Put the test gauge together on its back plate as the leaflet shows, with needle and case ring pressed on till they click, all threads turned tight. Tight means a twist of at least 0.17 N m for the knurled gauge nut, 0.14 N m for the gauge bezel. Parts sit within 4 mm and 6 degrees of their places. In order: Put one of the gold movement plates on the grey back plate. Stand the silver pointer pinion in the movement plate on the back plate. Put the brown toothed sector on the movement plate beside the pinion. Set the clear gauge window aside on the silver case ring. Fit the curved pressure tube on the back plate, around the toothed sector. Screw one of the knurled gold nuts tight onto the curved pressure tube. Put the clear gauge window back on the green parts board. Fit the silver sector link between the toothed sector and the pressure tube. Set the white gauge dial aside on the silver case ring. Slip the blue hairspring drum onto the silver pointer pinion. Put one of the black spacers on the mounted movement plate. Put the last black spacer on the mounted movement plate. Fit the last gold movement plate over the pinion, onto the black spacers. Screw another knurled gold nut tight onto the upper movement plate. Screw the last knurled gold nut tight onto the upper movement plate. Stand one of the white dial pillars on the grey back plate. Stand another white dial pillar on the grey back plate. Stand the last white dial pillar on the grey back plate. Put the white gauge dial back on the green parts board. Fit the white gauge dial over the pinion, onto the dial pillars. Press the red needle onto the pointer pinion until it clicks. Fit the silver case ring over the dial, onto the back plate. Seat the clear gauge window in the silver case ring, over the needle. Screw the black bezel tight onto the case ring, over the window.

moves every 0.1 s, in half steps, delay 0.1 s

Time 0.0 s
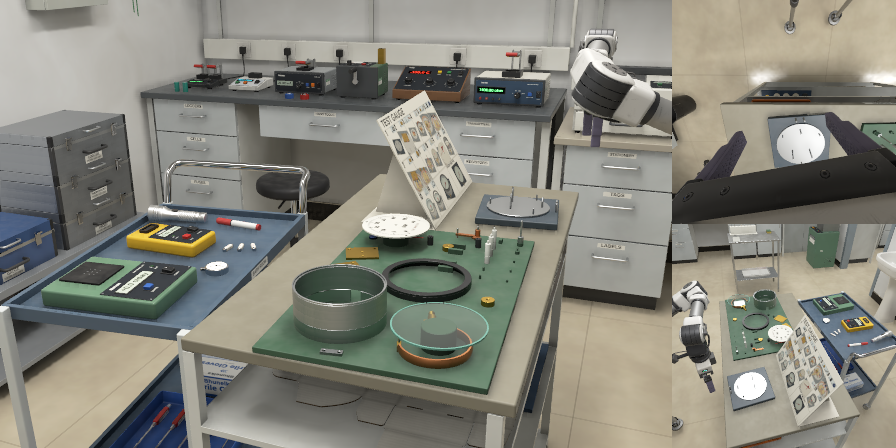C520 R655608686500600500486500401110e629560601

hold
B501502499
B505506497
B511512494
B518519490
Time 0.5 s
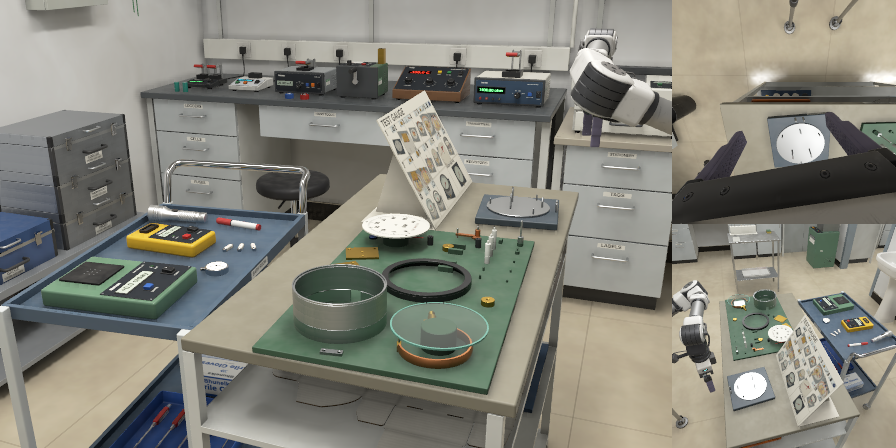C520 R655608686500600500485500401110e628560600

B523525487
B527530485
B531534483
B535538481
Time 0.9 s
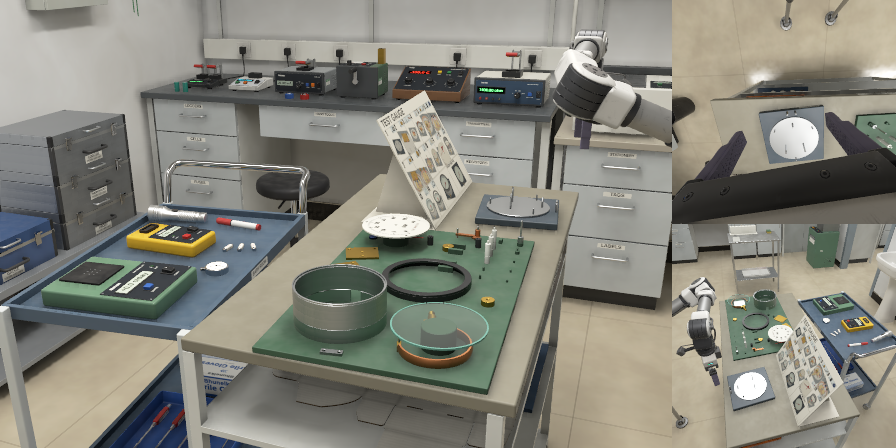C520 R647608681500600500481500402110e618560597

B538540479
B539542478
B539542477
B539542478
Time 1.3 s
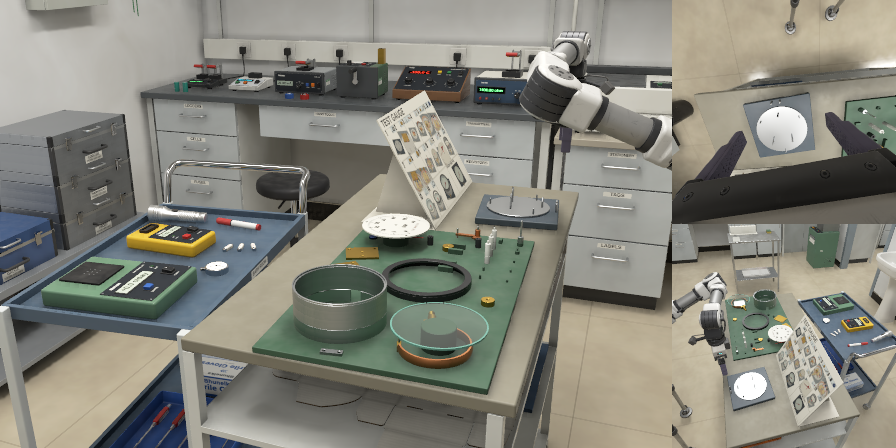C520 R634608674500600500475500403110e601560592

B538541479
B536539480
B533536481
B530532483
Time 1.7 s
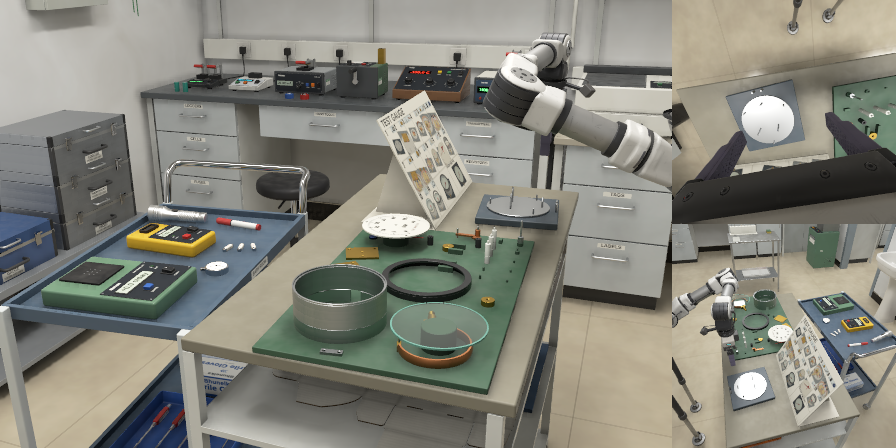C520 R622608668500600500470500405110e584560589

B525528486
B520522489
B515516491
B509510494
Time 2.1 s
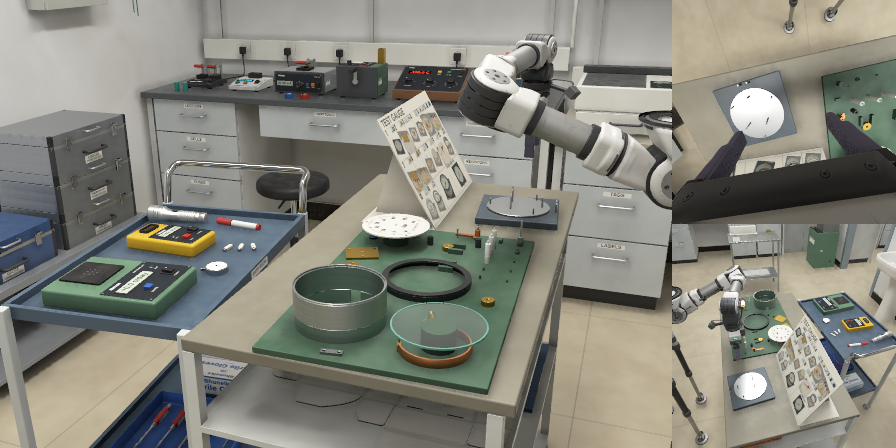C520 R613608665501600500466500406110e571560586

hold
hold
hold
hold
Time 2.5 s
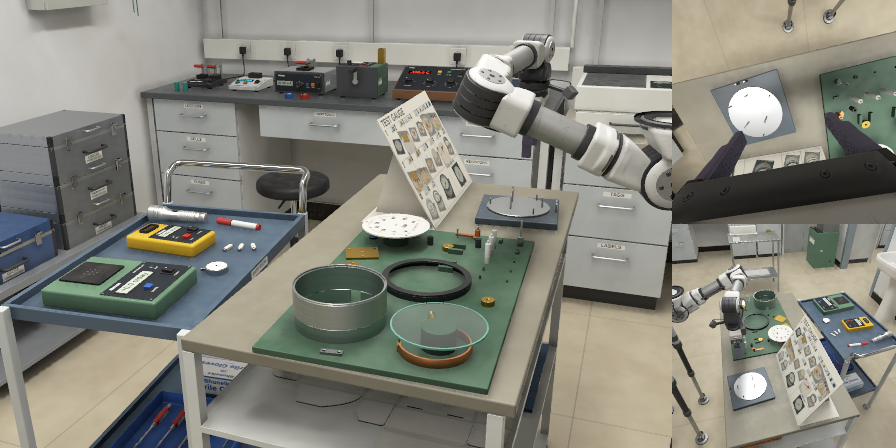C520 R613608665500600500465500406110e568560586

hold
hold
hold
R478506486500496500474
R454514471500492500500
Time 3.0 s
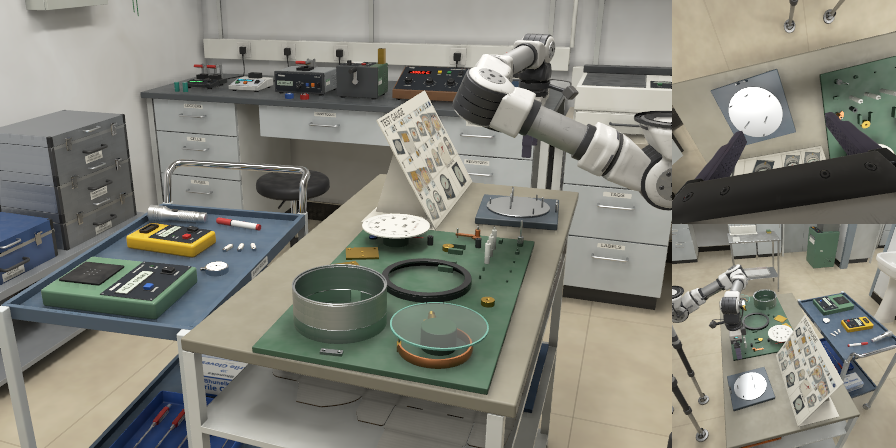C520 R612608665500600500465500406110e569560586

R432520456500488500500
R420524448500486500500
R413526443500484500500
R411526443500482500500
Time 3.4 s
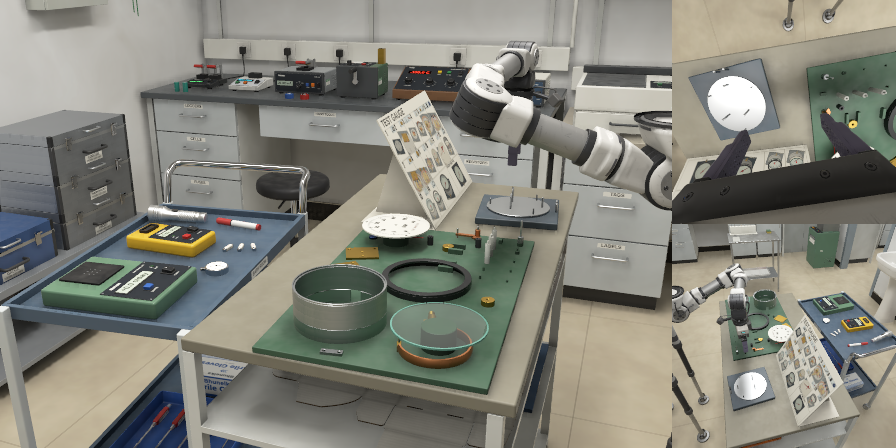C520 R600612657500600500472500404090e565564574

R411526443498482499500
R411526444498484499500
R411526444500484500500
R411526443499484502500
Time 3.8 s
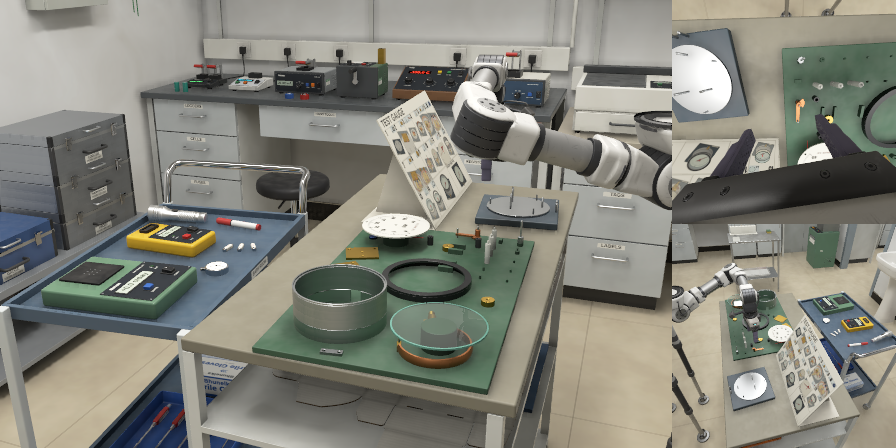C520 R582617645501600500484500401084e564569557

R411526443499484502500
R411526444500484500500
R411526444500484500500
R411526443500484500500
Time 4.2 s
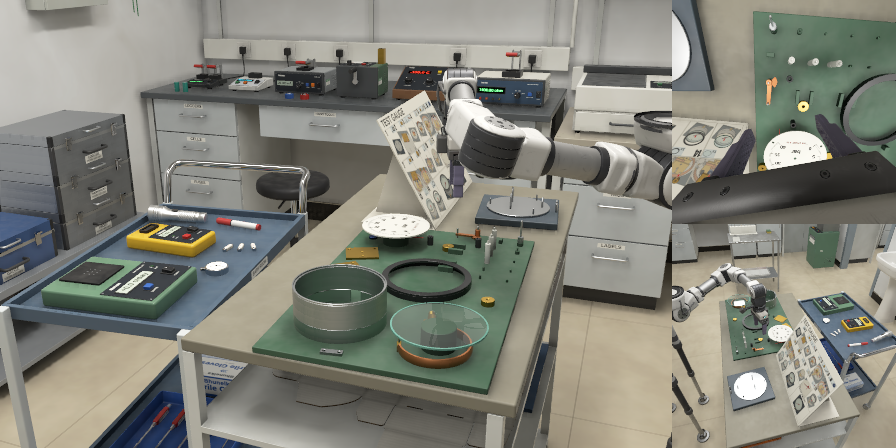C520 R563623633501600500496500400084e565574543

R413526443499484502500
R411526443499482502500
R411526444500482500500
R411526443500484500500
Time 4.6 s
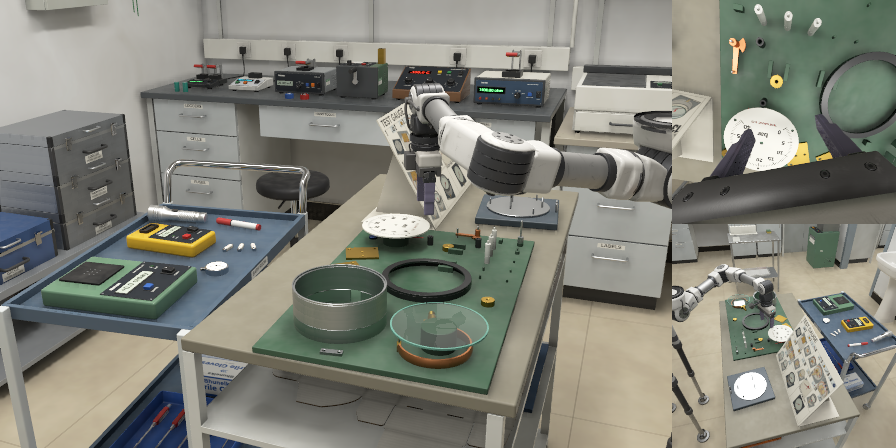C520 R547627622501600500506500400084e567578534

R411526443500484500500
R413526445499484502500
R411526444499484502500
R411526444500484500500
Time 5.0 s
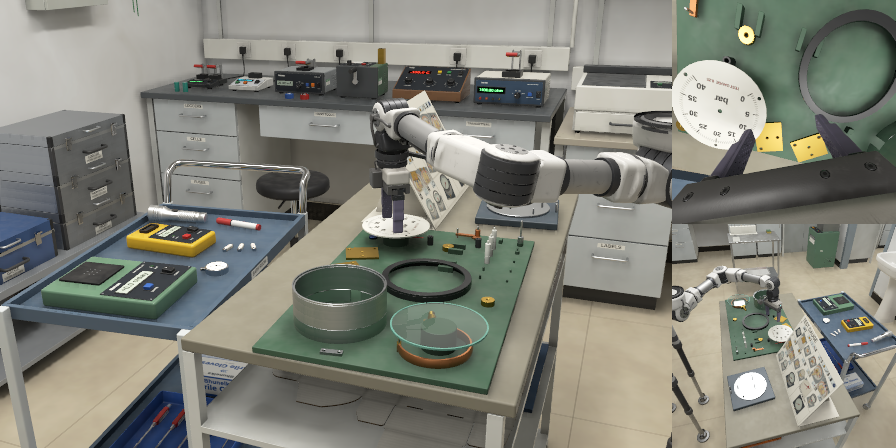C520 R526634609501600500520500402084e569582530

R413526445500484500500
R418528447499484502500
R439536461499488502500
R462540477
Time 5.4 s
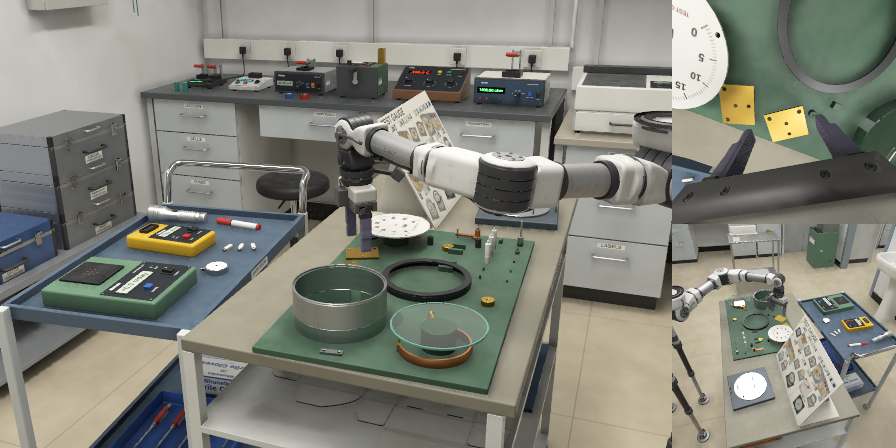C520 R508639597501600500531500405084e568585530

R483528493499498502500
hold
hold
R500500500
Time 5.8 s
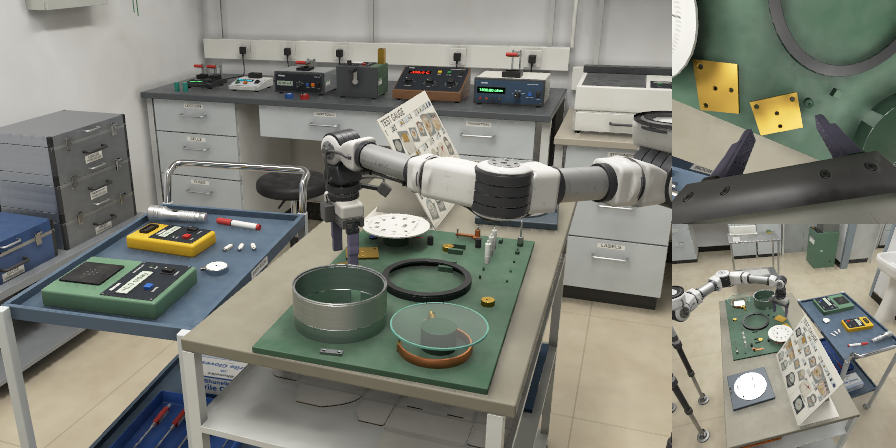C520 R503645594501600500533500406084e567588531

hold
hold
hold
R495520507
R490540513
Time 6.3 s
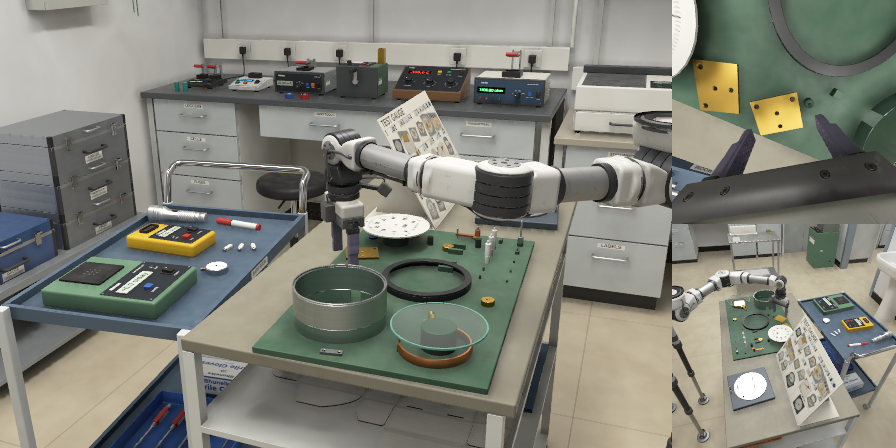C520 R503645594501600500533500406084e567588531

R493544512
R496528505502500501500
R500512500
R500504500500500500460
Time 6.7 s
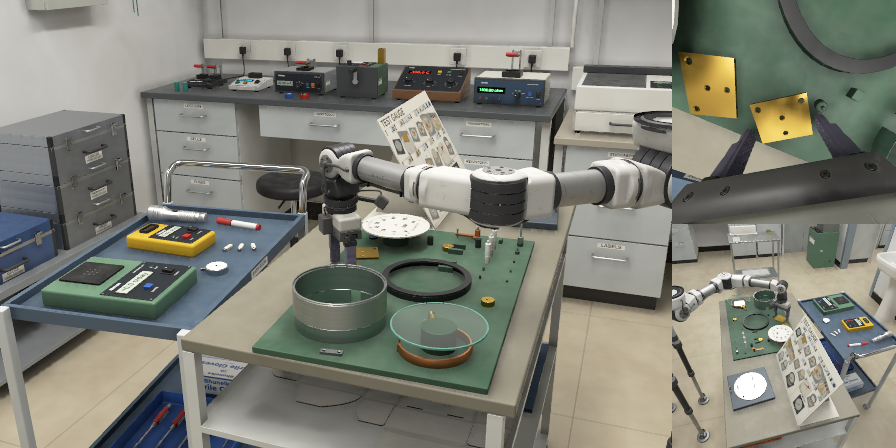C520 R502653596501600500533500406084e566592533

R500502500500500500460
R500500500500500500460
hold
R500498500500500500460
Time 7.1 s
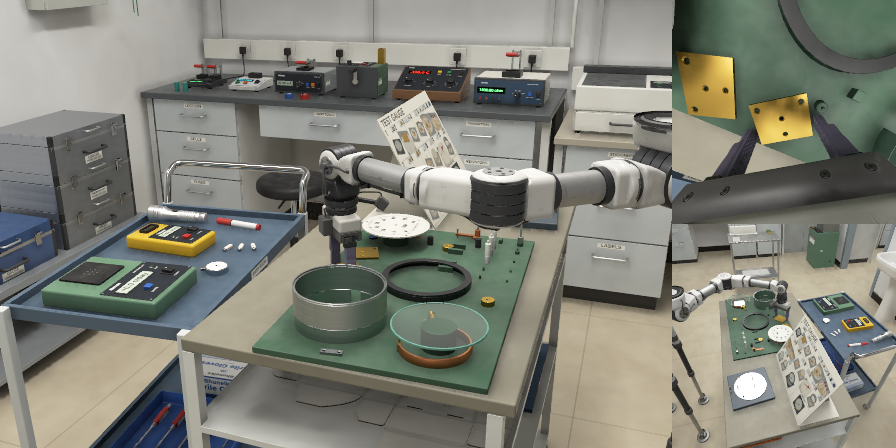C520 R502653596501600500533500406080e566592533

R500500500500500500490
R500498500500500500490
R500490500500500500490
R500476500
R502452501
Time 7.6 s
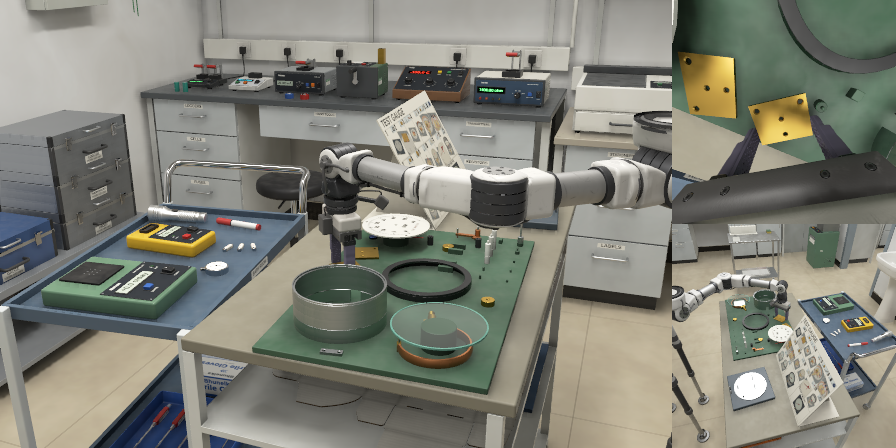C520 R502652596501600500533500406071e566592533

R505432504500496500500
R521426518500486500500
R544434534500474500500
R566458550498460499500
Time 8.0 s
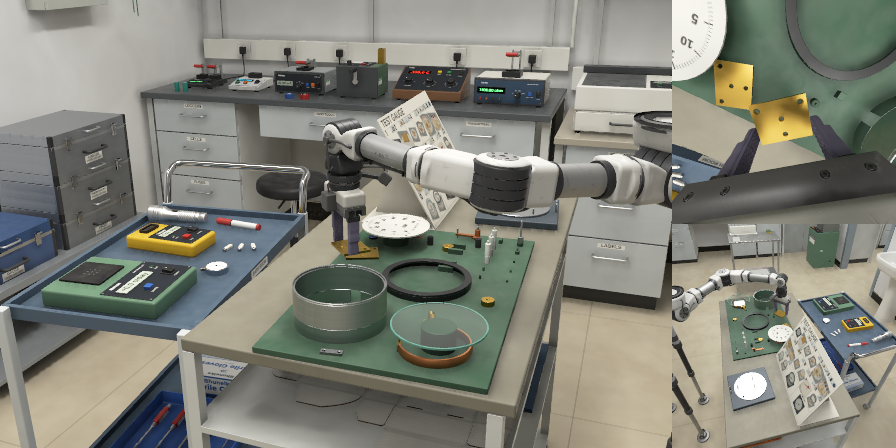C520 R505639599500600501540500408071e567585533

R578480562499450497500
R585496567501448498500
R586498567500446500500
R586498567500446500500
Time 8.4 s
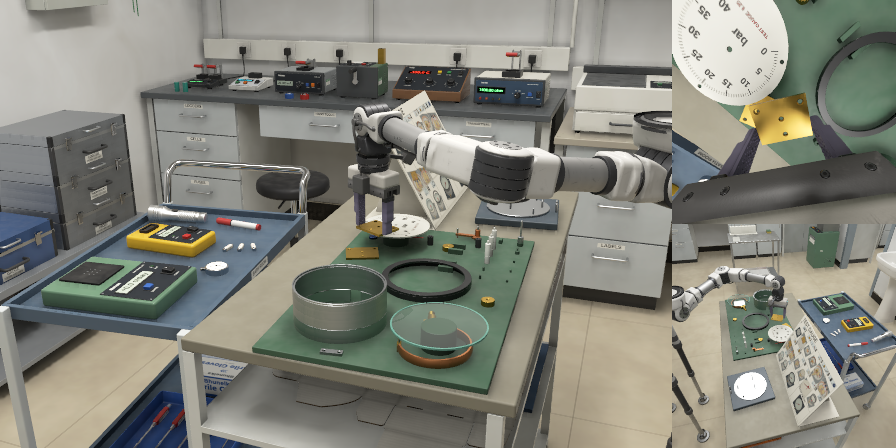C520 R519635609501600500565500424071e567581534

R586498569501446498500
R586498569501446498500
R586498567501446498500
R586496567500446500500
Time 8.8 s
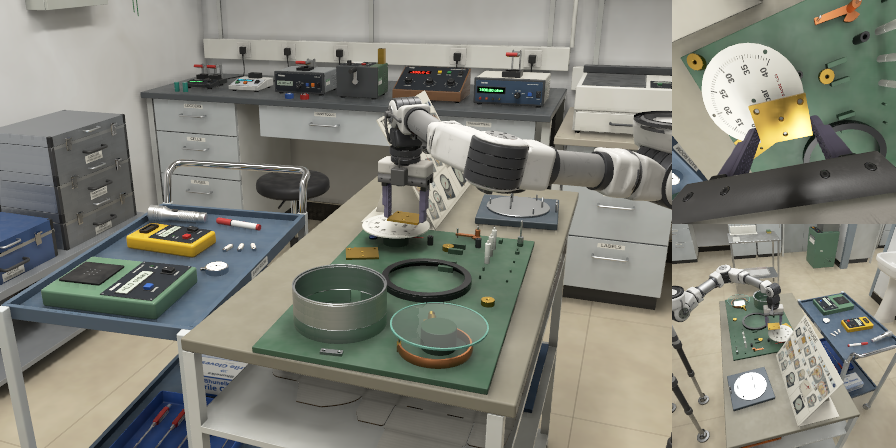C520 R539634625501600500591500459071e566578538

R586498567500444500500
R586498569498444499500
R584496569501446498500
R584496569501446498500
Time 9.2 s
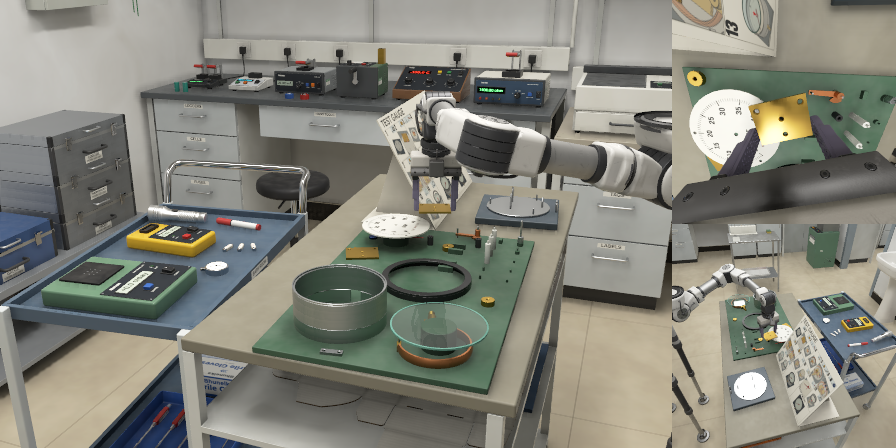C520 R557634640501600500600499497071e564573548

R586496567500446500500e495486567
R586498567500446500500
R586498567500446500500
R586496567500444500500
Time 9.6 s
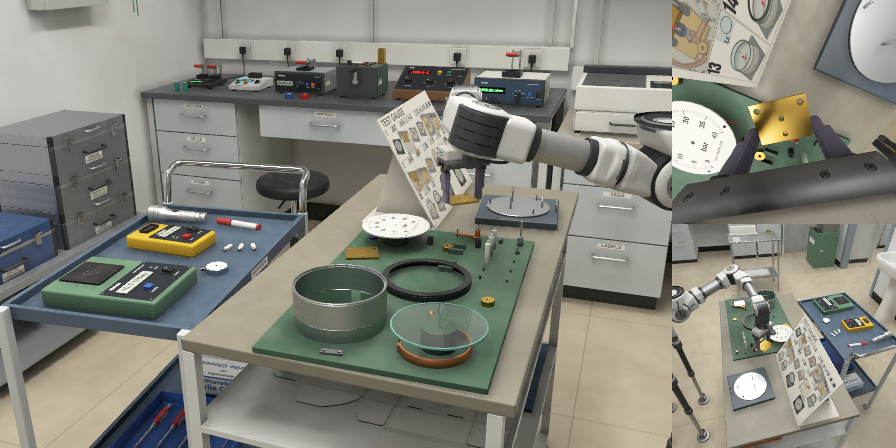C520 R574634654501600500594499535071e563570562

R586496569500444500500
R586496569500446500500
R586496567501446498500
R586496567503446499500e518502586
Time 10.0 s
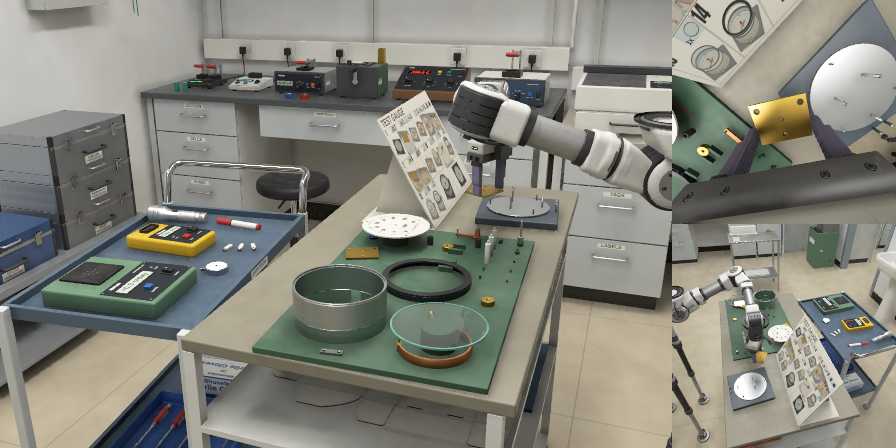C520 R592633668501600499573500568071e565565580

R584496569502446501500e517518588
R585498567500446500500e526512592
R581500565500448500500
R564514549500460500500
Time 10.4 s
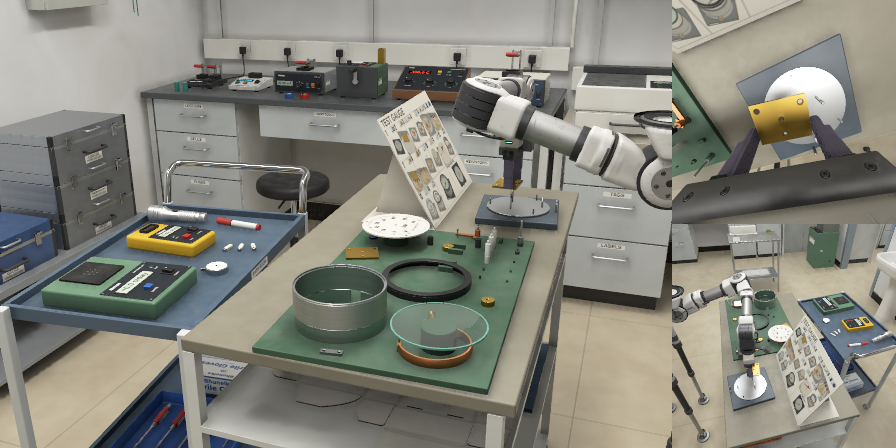C520 R610633682501600500542500591071e570566598

R539528530500476500500
R514524513501488498500
hold
R500500500
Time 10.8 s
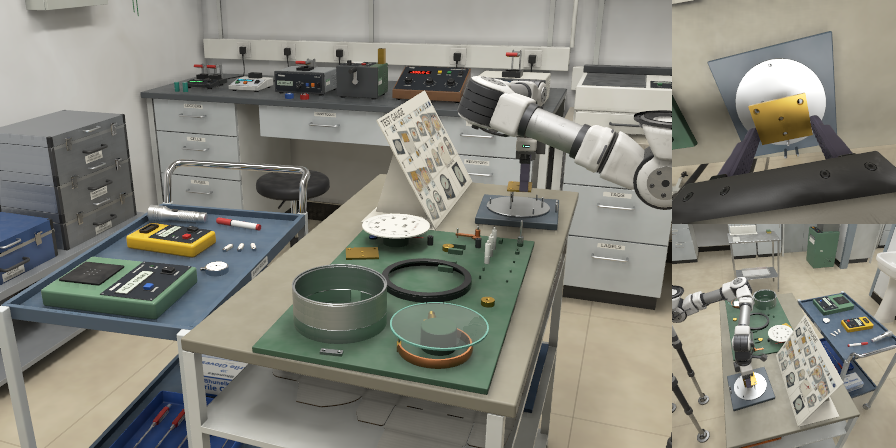C520 R617637688502600500527500596071e574567609

hold
hold
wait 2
R500500500499500502500
R501502498499502502500
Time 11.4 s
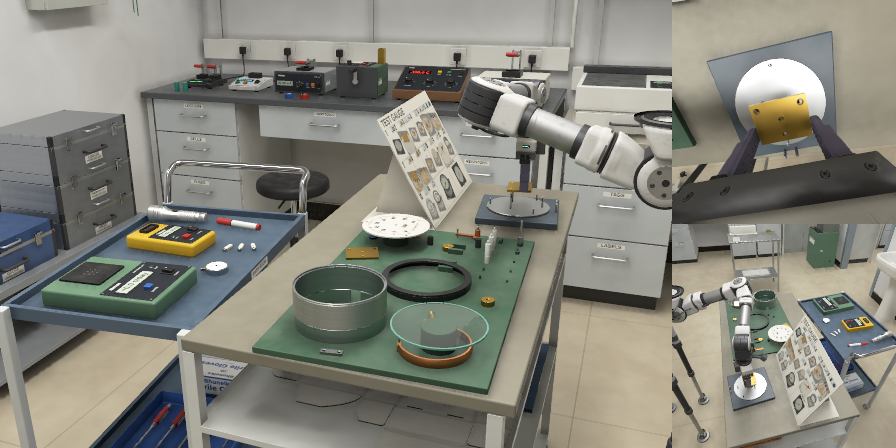C520 R617637688502600500527500596071e574567608

R502504496501504503500
R502506494501504503500
R502506496
R501508498
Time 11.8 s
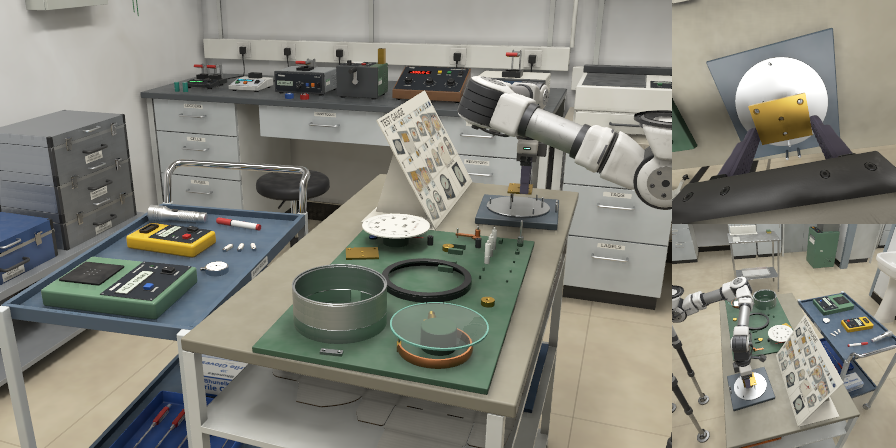C520 R617638687500600500529500596071e574567609

R500510500
R500510500
R500510500
R500510500
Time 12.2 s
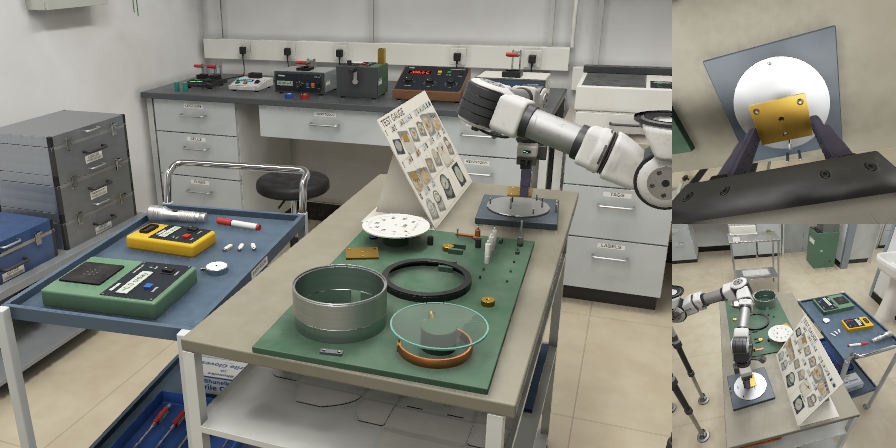C520 R617641687500600500529500596071e574568609

R500510500
R500510500
R500510500
R500510500
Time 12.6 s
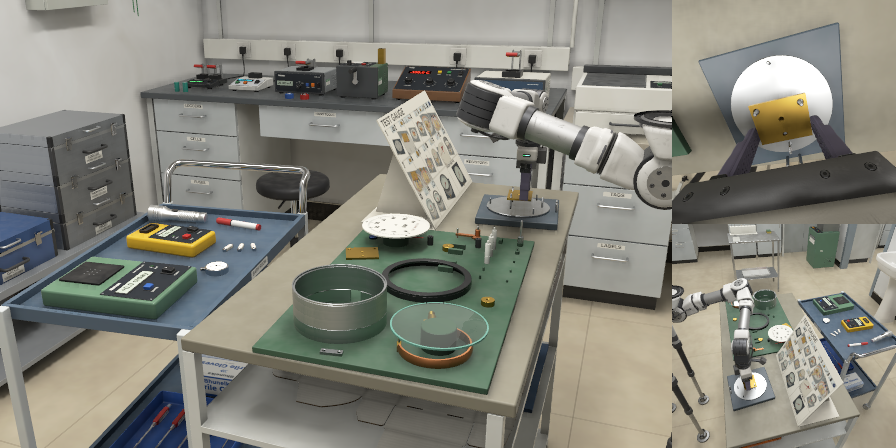C520 R617643687500600500529500596071e574569609

R500510500
R500510500
R500510500
R500512500
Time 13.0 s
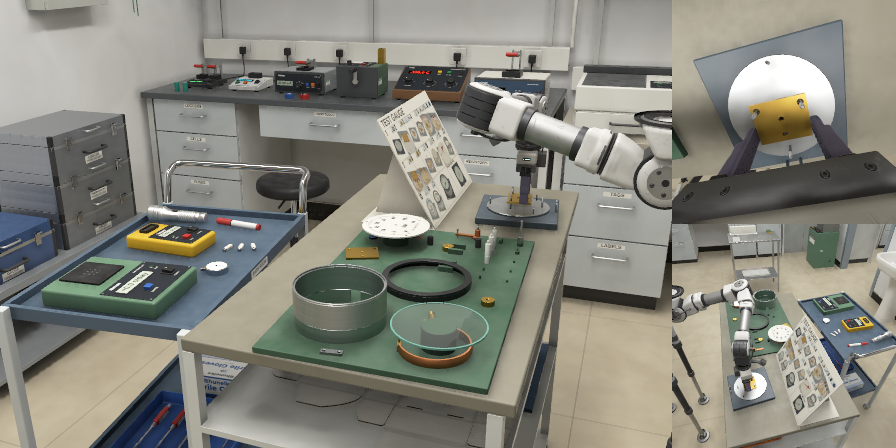C520 R617645687500600500529500596071e574570609

R500512500
R500510500
R500508500
R500510500
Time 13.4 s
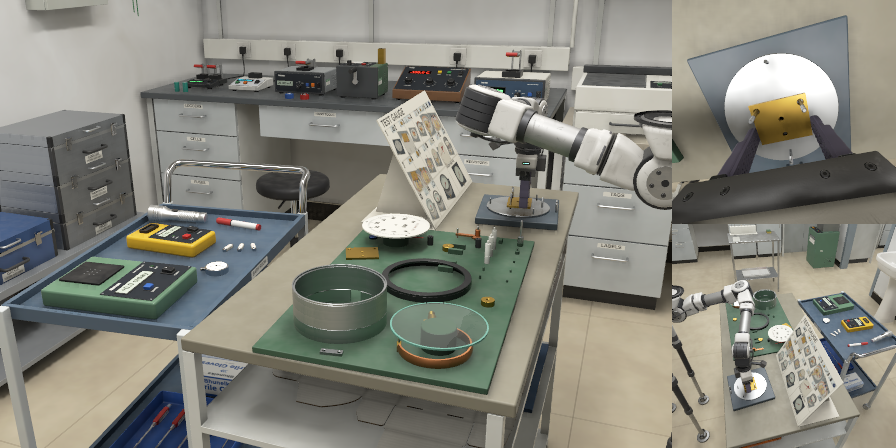C520 R617648687500600500529500596071e574571610

R500508500
hold
hold
R500502500500502500510
R500502500500500500507
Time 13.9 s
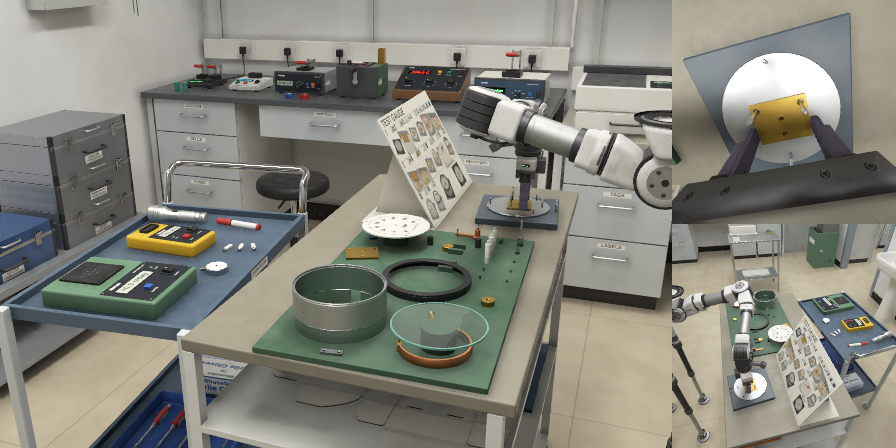C520 R617649687500600500529500596071e574572610

R500500500500500500500
hold
R500500500
hold
R500484500
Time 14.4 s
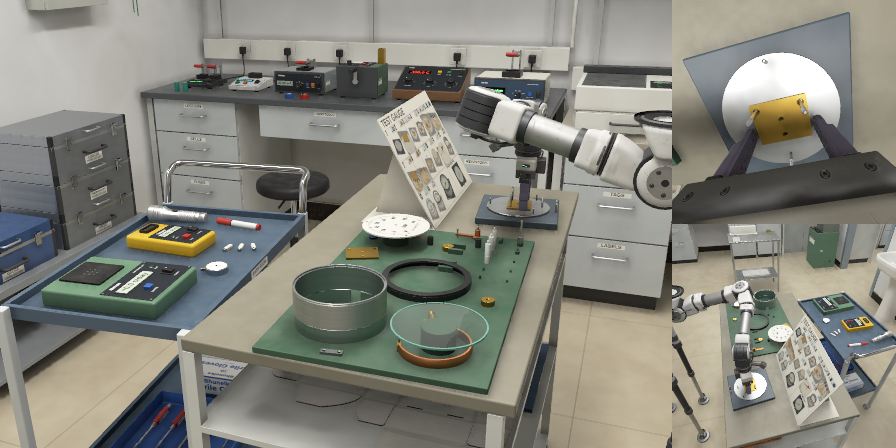C520 R617649687500600500529500596078e574572610

R500456500
R496432485500504500460
R490424457500512500460
R481438427500520500460
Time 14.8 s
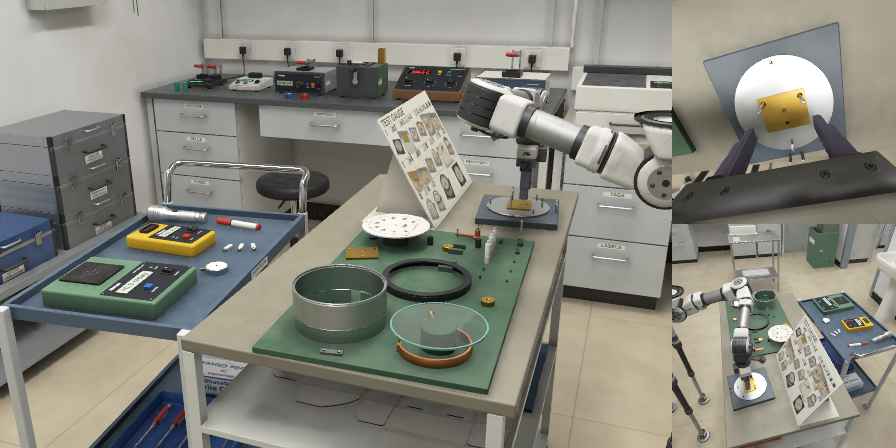C520 R617642686500600500530500595078e574568608

R474466404498526499500
R470488392498530499460
R470496387498532499471e470504387
R470496387498532499500e474510382
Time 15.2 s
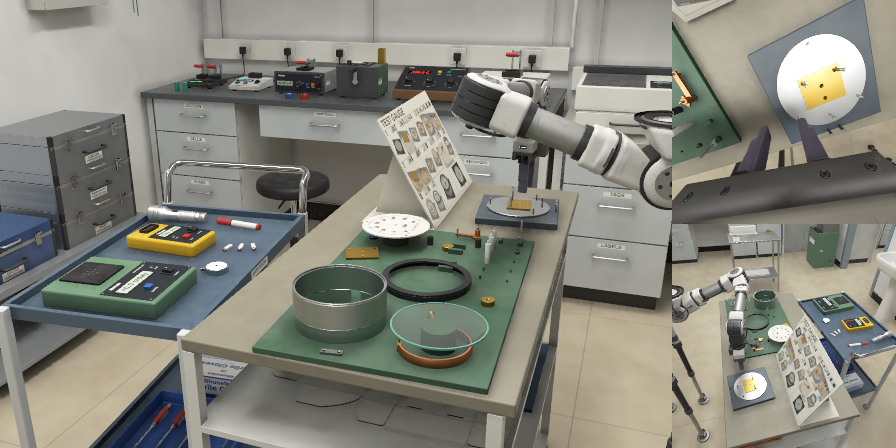C520 R612633665500600500549500587038e568563590

R470496387498530499500
R468496386498530499500
R469498384498532499500
R475506402498528499500
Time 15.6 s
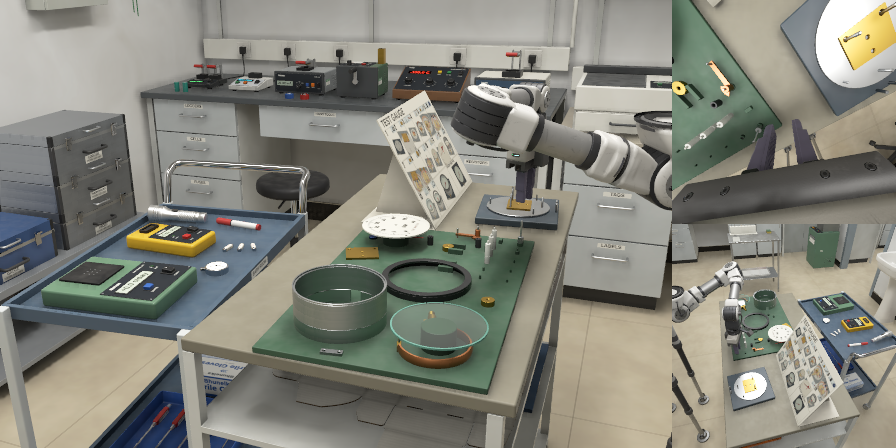C520 R606631642500600500567500574024e565564565

R482524429498520499500
R491530461498510499500
R496518483500504500500
hold
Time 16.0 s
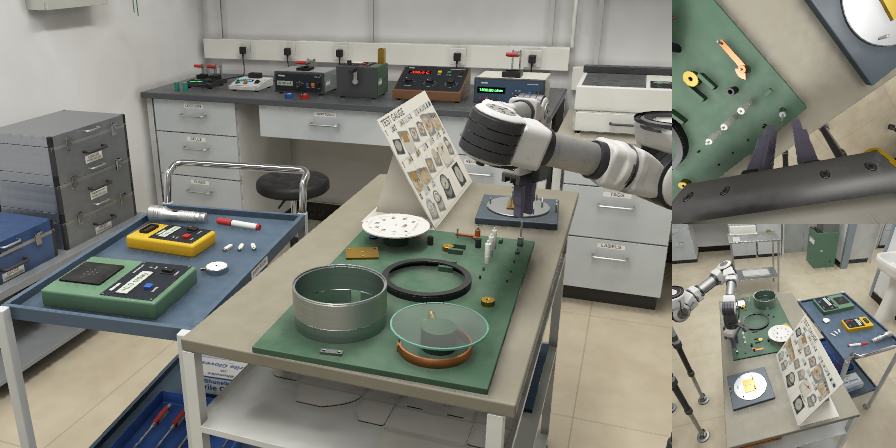C520 R603635629501600500575499566024e566569547

hold
hold
hold
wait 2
R497524501
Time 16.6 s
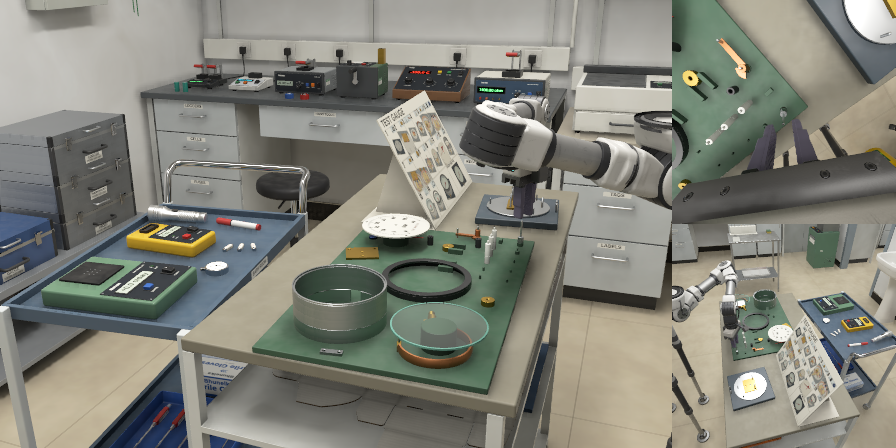C520 R602635629500600500576500566024e566569546

R496546500
R497556501
R498552499
R500542500
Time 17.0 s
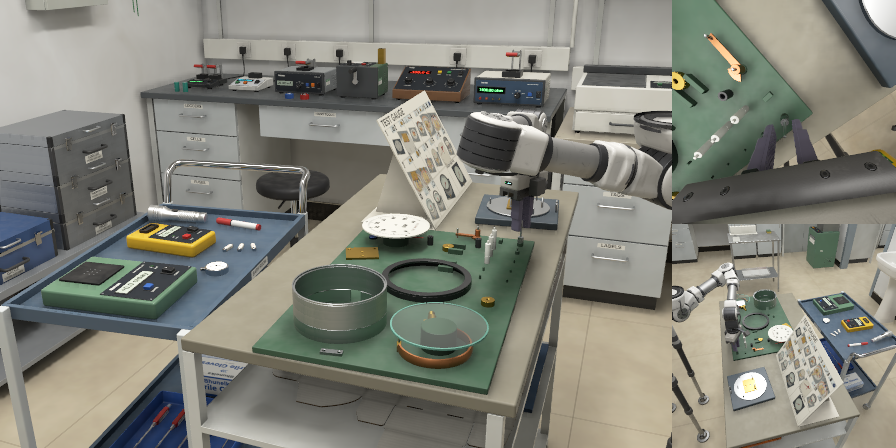C520 R602643629500600500576500565024e565572547

R498528499e496520505
R500514500
R500504500500500500476
hold
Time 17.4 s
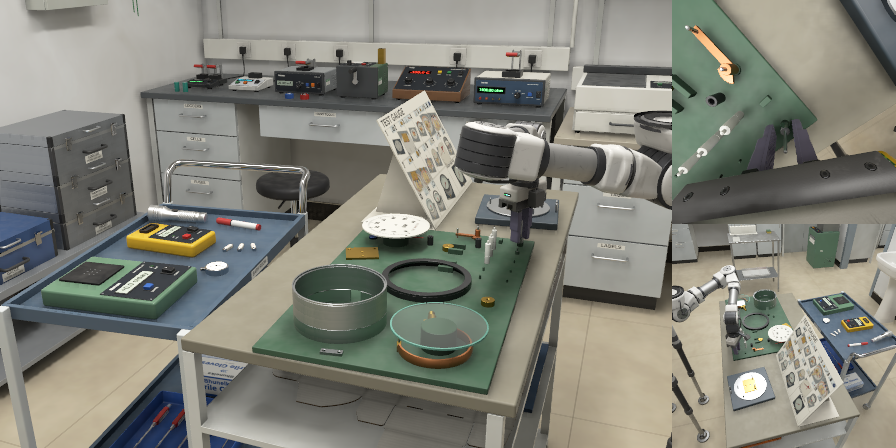C520 R602650629500600500576500565024e564576548

hold
hold
R500498500
R500486500
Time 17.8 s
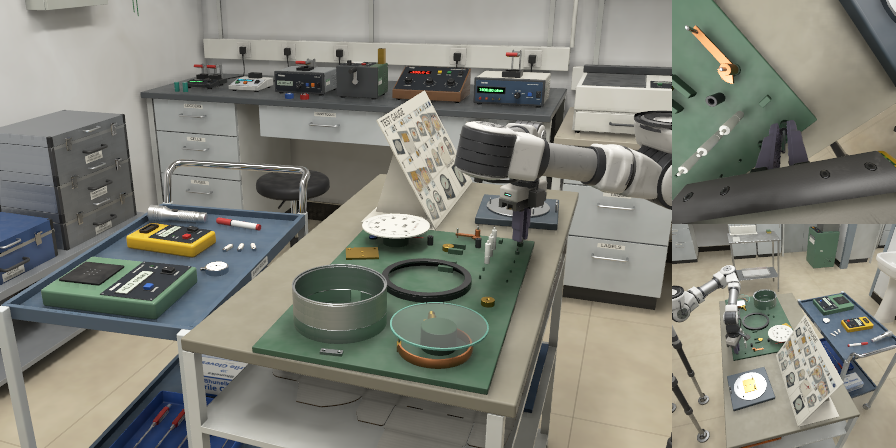C520 R602649629500600500576500565010e564576548

R500468500
R500446504500504500500
R503430514500510500500
R510438548500528500500
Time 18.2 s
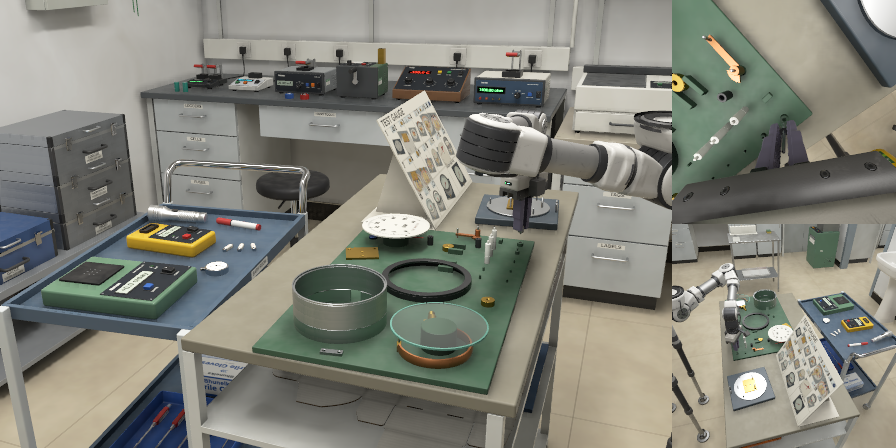C520 R602641629500600500577500564010e564573548

R517458581498548499500
R522480605498562499500
R524492612500568500500
R524496612502570501500
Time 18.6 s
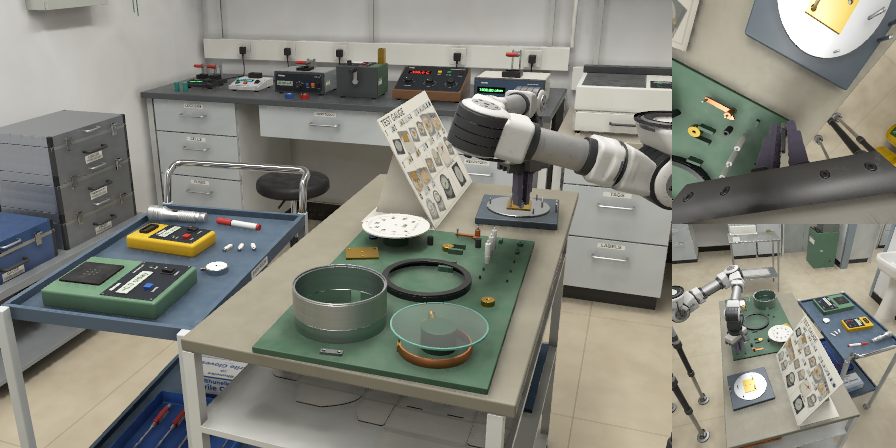C520 R605633647501600499594500534010e563570564

R523498614502570501500
R525498615503570499500e517524614
R523502614501570498500e523528610
R523514610500566500500e528532603
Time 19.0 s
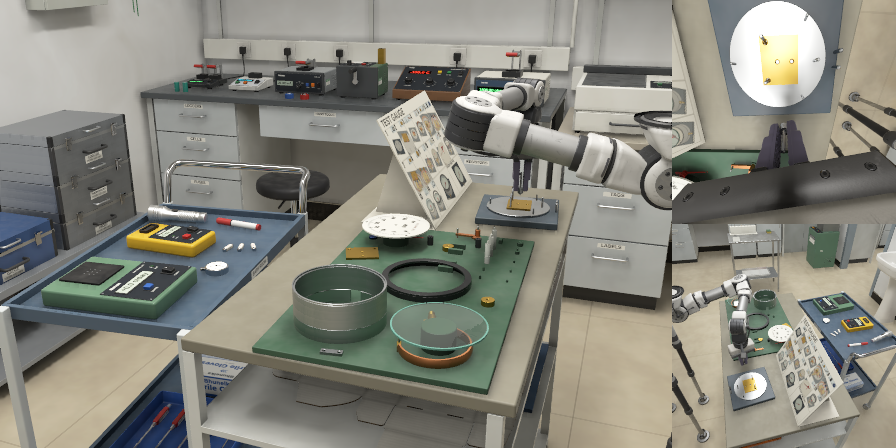C520 R610633670501600499599499484010e565573589

R518532599502560501500e530530591
R512550568502540501500e520532559
R506556533502520501500
R501540509
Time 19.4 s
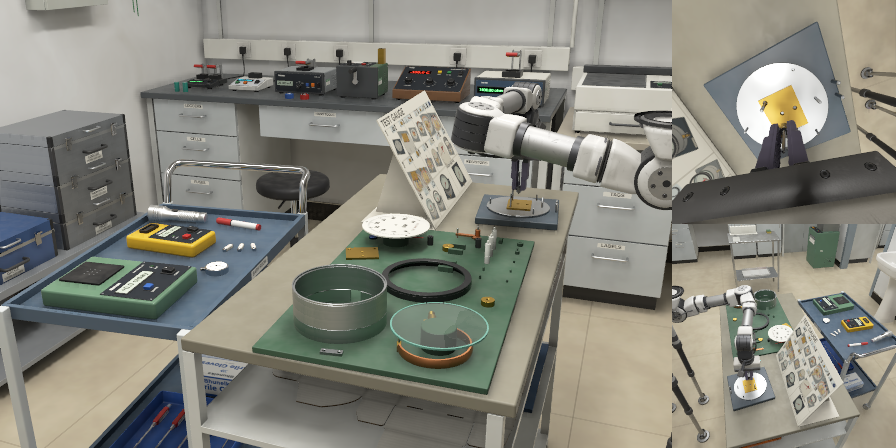C520 R614640687500600499587499450010e571579608

hold
hold
R500500500500500500500
hold
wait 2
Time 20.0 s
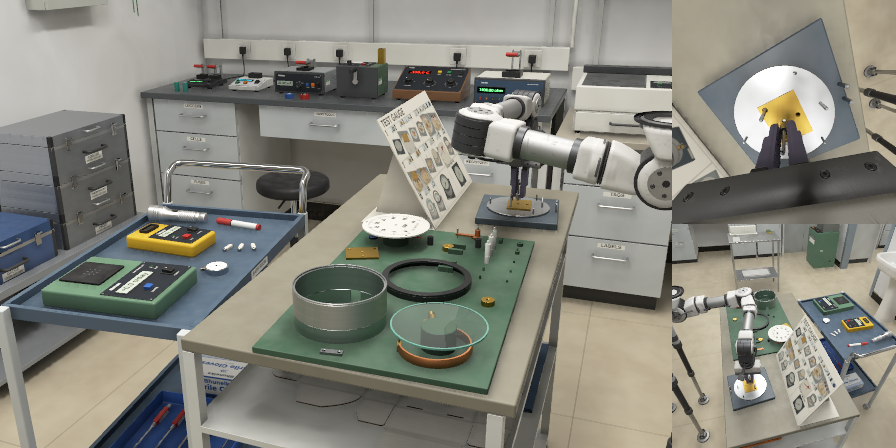C520 R614644688500600500586500449010e571582609

R500502500
R501504503503500499500
R501506503505500498500
R501506503
R502508501503500499500
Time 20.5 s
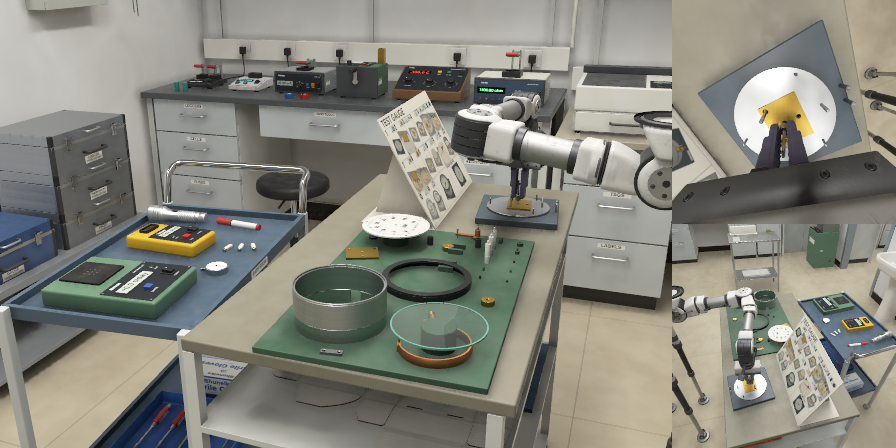C520 R614645688501600502586500449010e570583608

R502510501
R502510501
R500510500
hold
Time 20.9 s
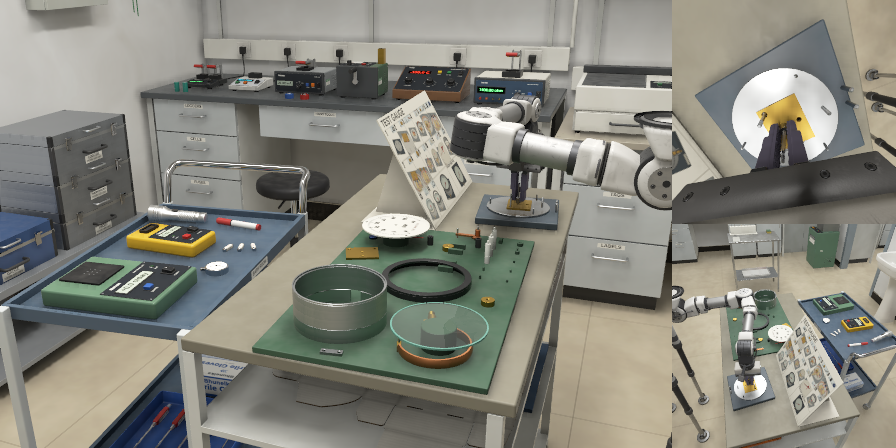C520 R614646688501600502586500449010e570584608

R500504500
hold
hold
R500502500500500500510
R500502500500500500507
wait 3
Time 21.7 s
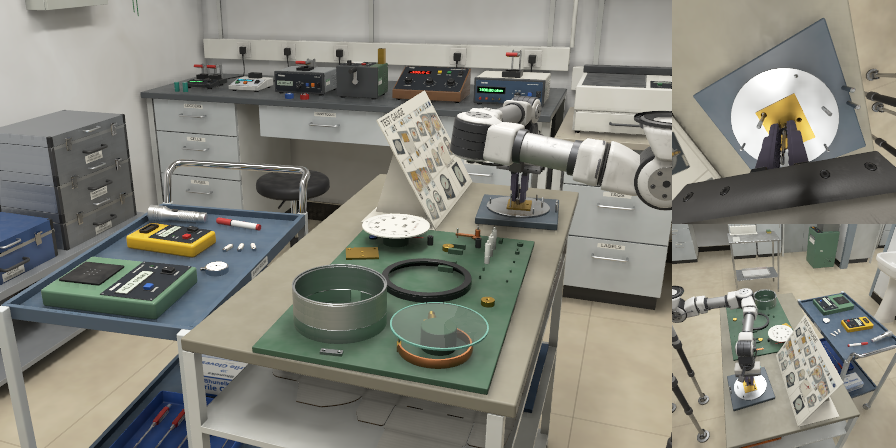C520 R614647688501600502586500449010e570584608

hold
R500486500
R500460500
R494434493500498500506
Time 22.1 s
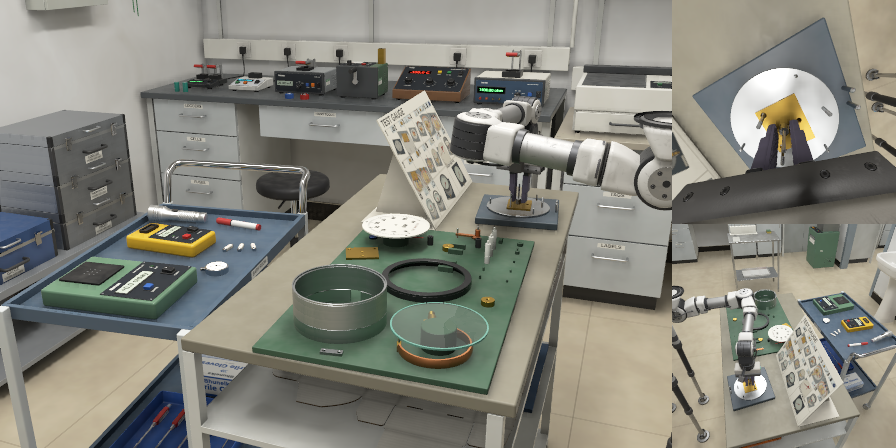C520 R614647688501600502586500449017e570584608

R487418479500494500500
R471430457500490500500
R454462435500484500500
R442492416498478499500
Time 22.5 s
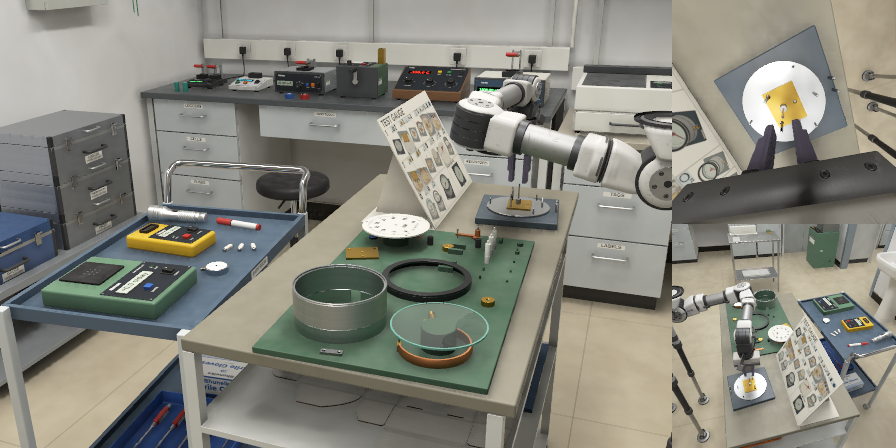C520 R611632684501600503588501452023e569576603

R438506410496476498500
R437510412497476501500
R437510412497476501500
R438510410498476499500e488510397
